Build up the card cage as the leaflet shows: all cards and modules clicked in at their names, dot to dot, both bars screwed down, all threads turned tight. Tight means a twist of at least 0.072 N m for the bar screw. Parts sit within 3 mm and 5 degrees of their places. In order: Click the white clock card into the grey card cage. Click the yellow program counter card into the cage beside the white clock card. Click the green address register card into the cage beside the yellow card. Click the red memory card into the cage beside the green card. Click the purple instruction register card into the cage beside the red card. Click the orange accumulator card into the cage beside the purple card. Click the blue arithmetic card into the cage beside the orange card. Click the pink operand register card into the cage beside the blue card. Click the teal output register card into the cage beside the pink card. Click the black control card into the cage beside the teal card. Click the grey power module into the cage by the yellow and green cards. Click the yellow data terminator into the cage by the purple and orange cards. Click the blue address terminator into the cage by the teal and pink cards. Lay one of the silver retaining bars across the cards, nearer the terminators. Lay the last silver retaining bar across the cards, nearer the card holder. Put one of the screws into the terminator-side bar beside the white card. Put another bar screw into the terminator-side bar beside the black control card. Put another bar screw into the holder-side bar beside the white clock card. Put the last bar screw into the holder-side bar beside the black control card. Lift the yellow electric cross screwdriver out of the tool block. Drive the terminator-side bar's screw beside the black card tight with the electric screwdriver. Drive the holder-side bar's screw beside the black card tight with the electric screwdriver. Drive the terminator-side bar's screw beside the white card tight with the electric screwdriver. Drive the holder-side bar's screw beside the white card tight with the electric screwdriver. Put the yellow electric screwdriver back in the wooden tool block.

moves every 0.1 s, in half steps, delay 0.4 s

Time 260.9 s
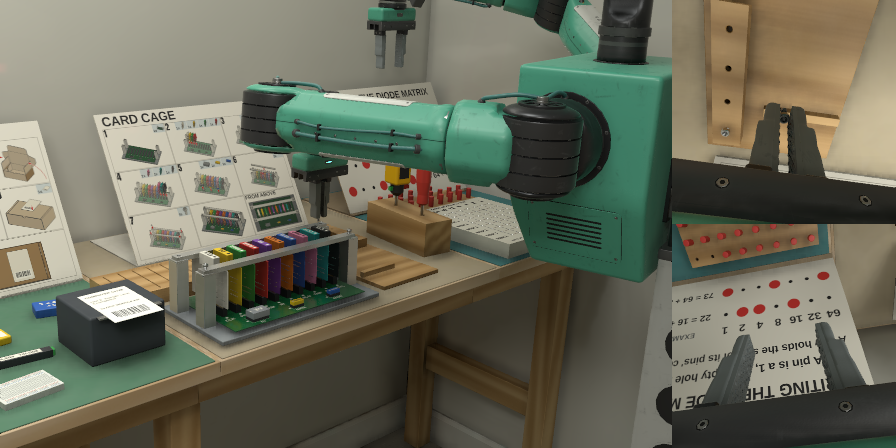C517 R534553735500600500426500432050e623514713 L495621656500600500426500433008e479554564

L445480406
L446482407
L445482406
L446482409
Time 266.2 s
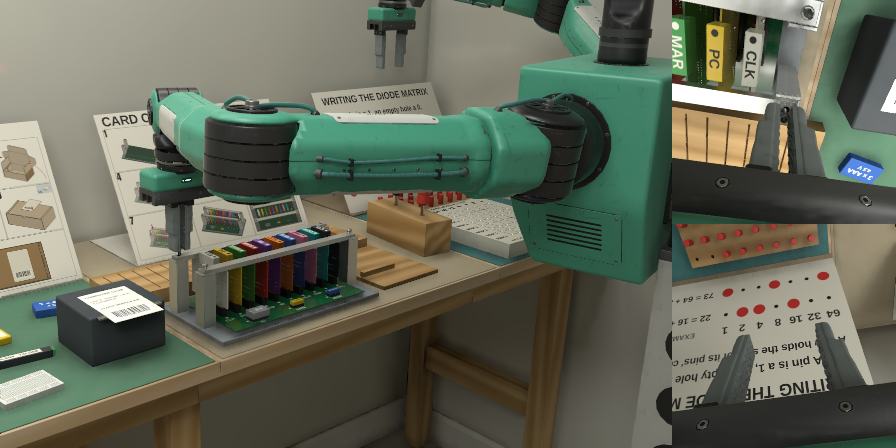C517 R534553735500600500426500432050e623515713 L443610566500600500426500433008e479550480

L500506500
L499506502
L502506501
L504504500
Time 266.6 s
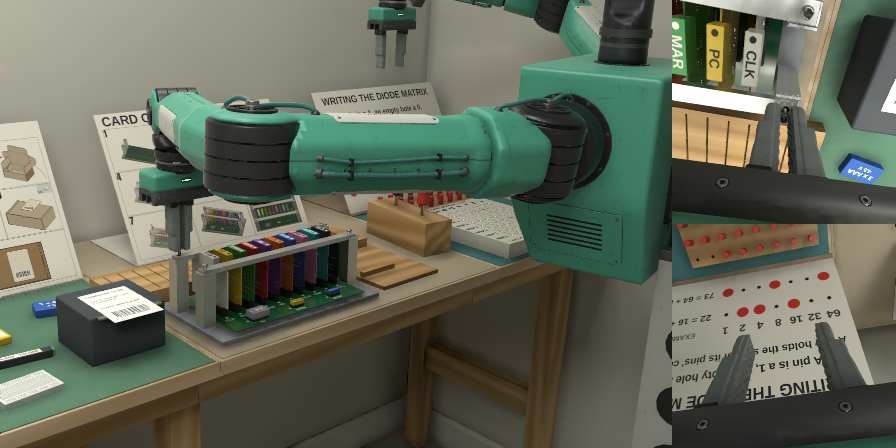C517 R534552735500600500426500432050e623515713 L443610566500600500426500433008e478550480

L505506498
L506504496
L507504495
L507506495
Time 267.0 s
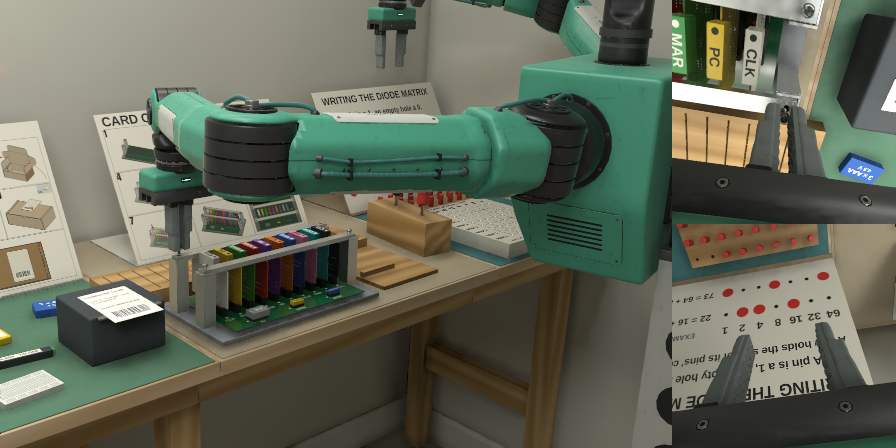C517 R534552735500600500426500432050e623515713 L442610566500600500426500433008e478550481

L504506493
L501504494
L498506495
L496506494
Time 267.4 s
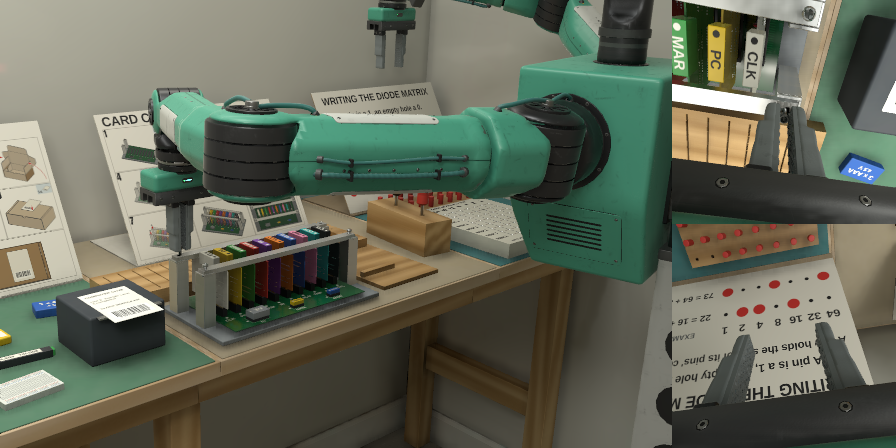C517 R534553735500600500426500432050e623515713 L443610566500600500425500433008e479550480

L495506493
L495506497
L501502498
L504500497
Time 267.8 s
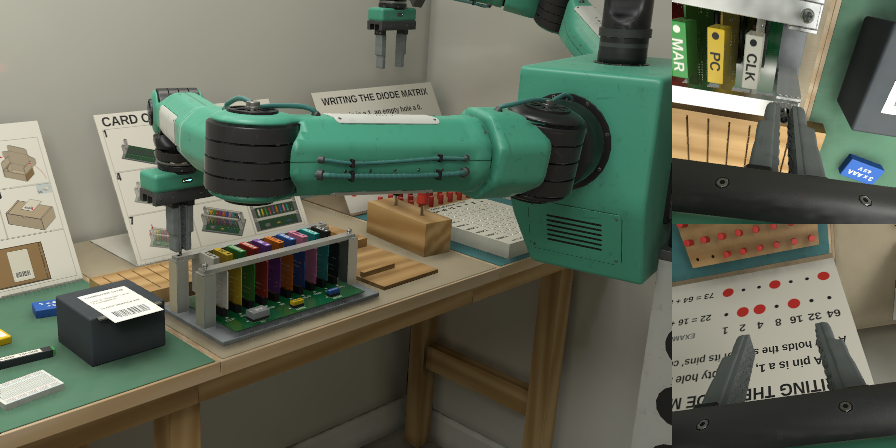C517 R534552735500600500426500432050e623515713 L443610566500600500425500433008e479550480

L504502497
L503504499
L503506499
L503506499502500501500
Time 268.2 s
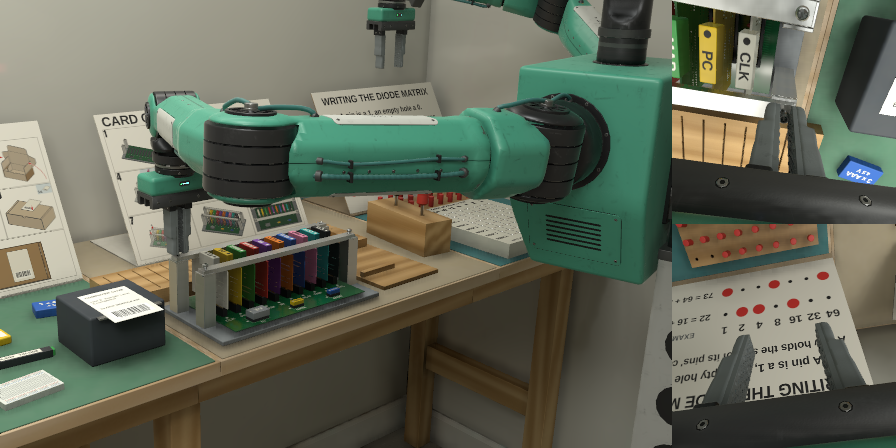C517 R534553735500600500426500432050e623515713 L442611565500600500426500433008e479551480

L501506498
L501508498
L501510498
L501510498499500502500
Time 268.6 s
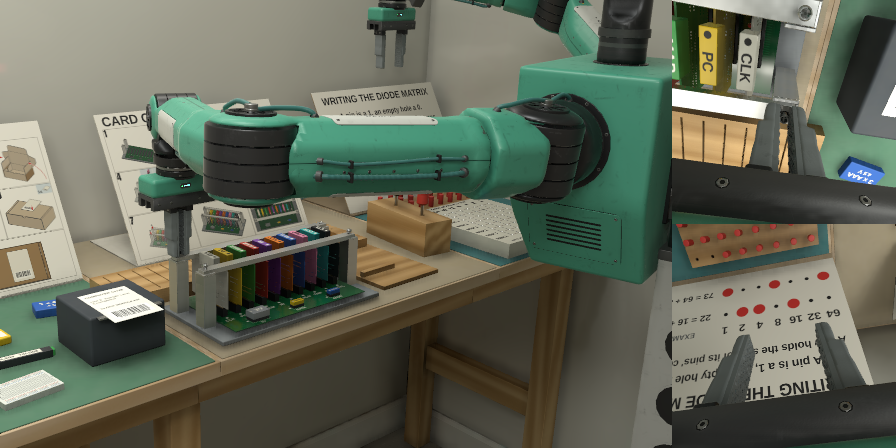C517 R534552735500600500426500432050e623515713 L442612565500600500425500433008e479551480

hold
L499508497
hold
L501500498
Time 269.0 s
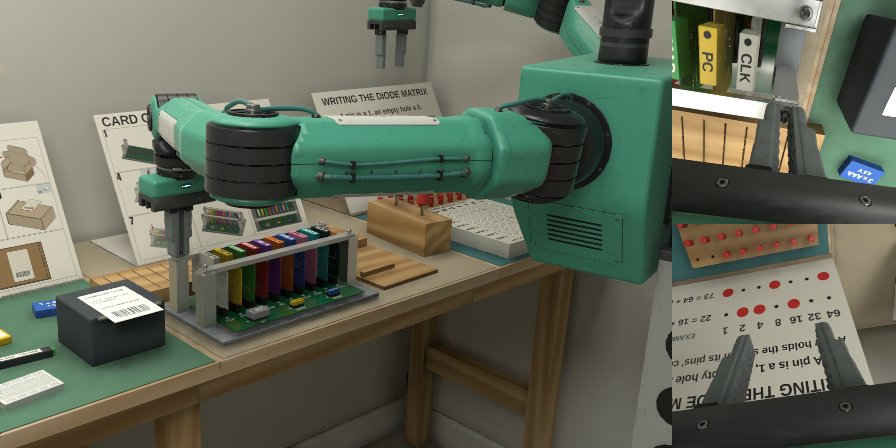C517 R534552735500600500426500432050e623515713 L442612565499600501426500433008e479551479

hold
hold
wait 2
L500500500500500500510
hold
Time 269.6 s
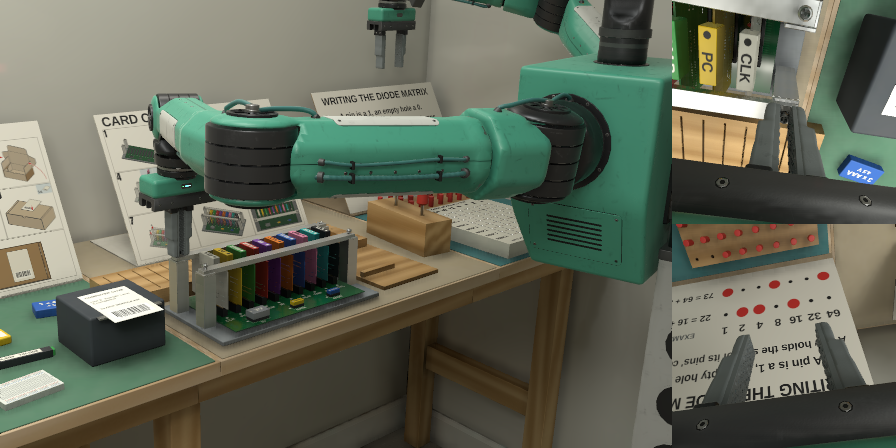C517 R534553735500600500426500432050e623515713 L442612565499600501425500433008e479551479

hold
L504486502
L506470505
L517468524
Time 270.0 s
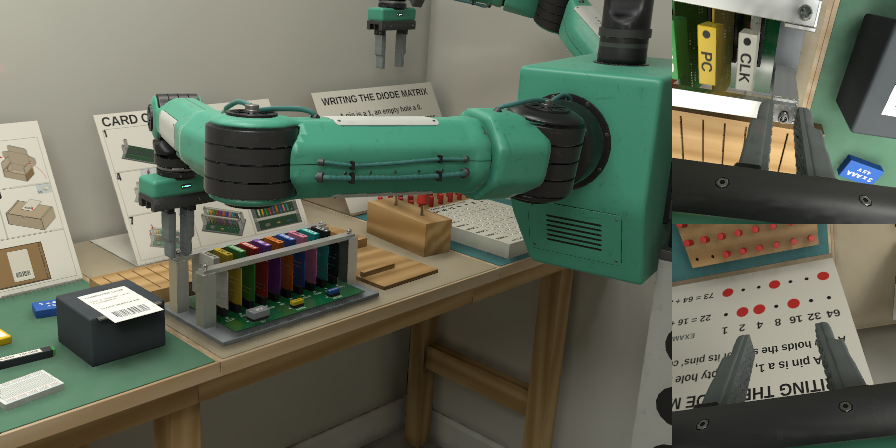C517 R534552735500600500426500432050e623515713 L442612565499600501425500433018e479551479

L530480551500500500503
L542492576
L549496588
L551498594e477488580
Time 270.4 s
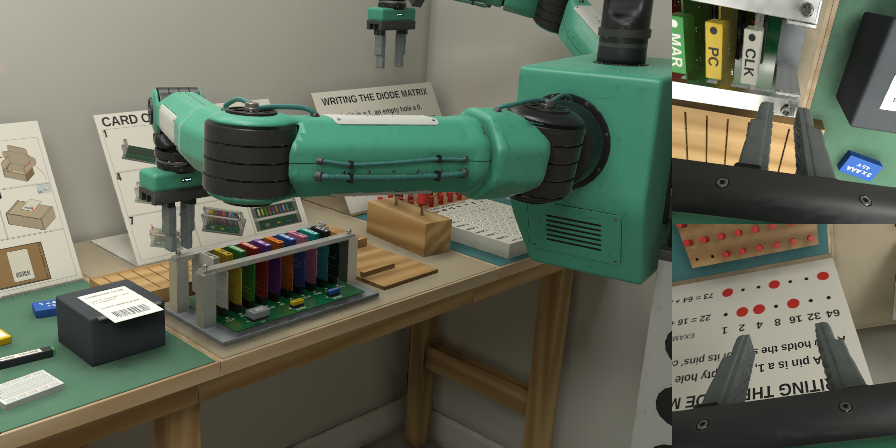C517 R534552735500600500426500432050e623515713 L443608566499600501426500433018e479550480

L552498592
L553496595
L553498595
L551498594
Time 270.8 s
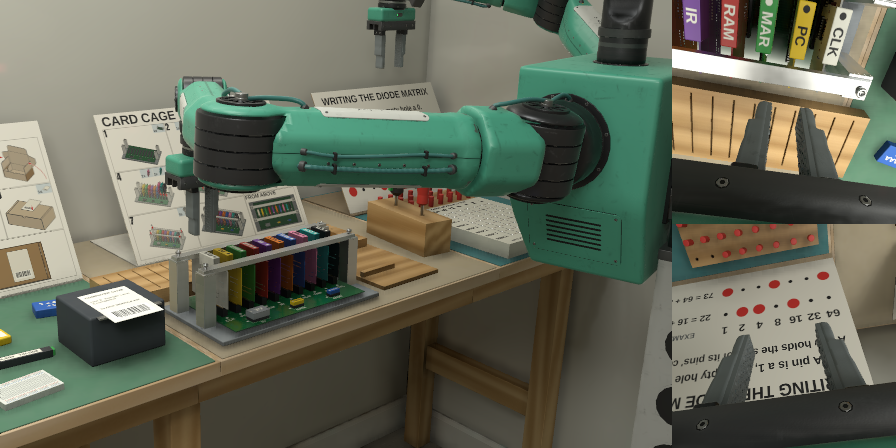C517 R534553735500600500426500432050e623515713 L451607583499600500425499433021e475549490

L552498592
L552498592
L552498592e503496594
L550498591e509494597
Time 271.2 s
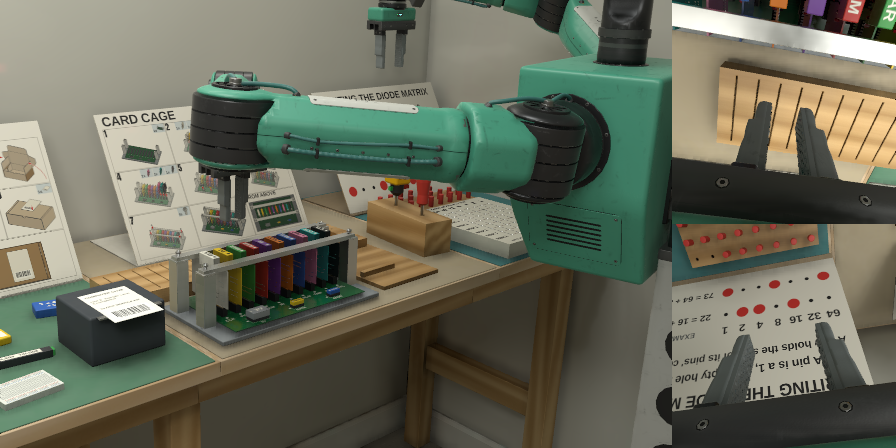C517 R534552735500600500426500432050e623515713 L461607603499600500426499433021e471547508

L552498592e514496599
L550500591
L549498593
L550498591501500498500
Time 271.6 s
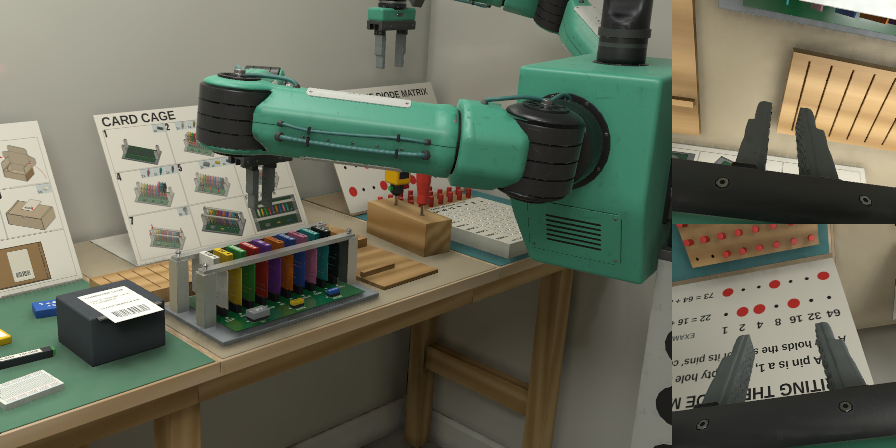C517 R534552735500600500426500432050e623515713 L472607626499600500426499433021e470546533

L552498592
L552498592
L550498591
L547508587
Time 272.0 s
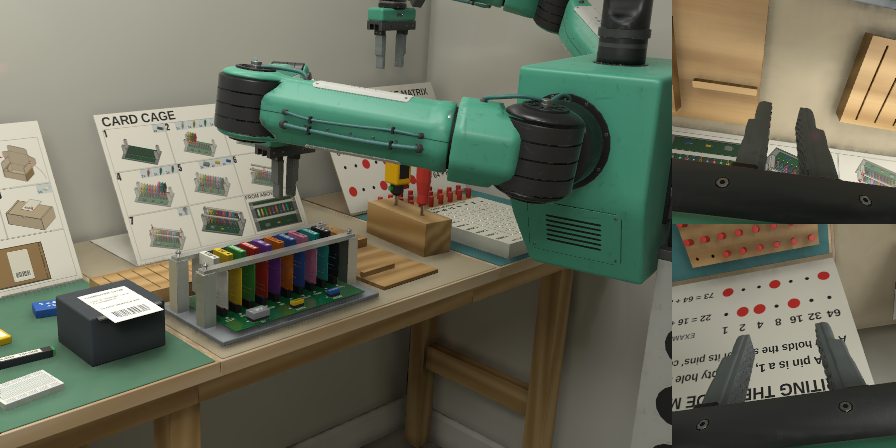C517 R534553735500600500426500432050e623515713 L481607643499600500425499433021e473546548

L546524582
L536550566
L523576543
L511578519
